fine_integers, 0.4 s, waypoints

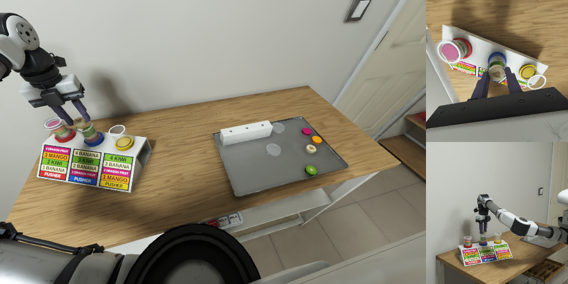R 720 269 173, 1 0 -100, 16 -99 0, 34. Base. Head -15 49. Camera 245 -20 505, 63 -17 -75, -26 -97 0
72014,26889,17295,31315,2487,140,3442,0,0,0,-2653,8528

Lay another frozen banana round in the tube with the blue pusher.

71973,26865,16642,31375,2494,161,3196,-1,-3,0,-2650,8529
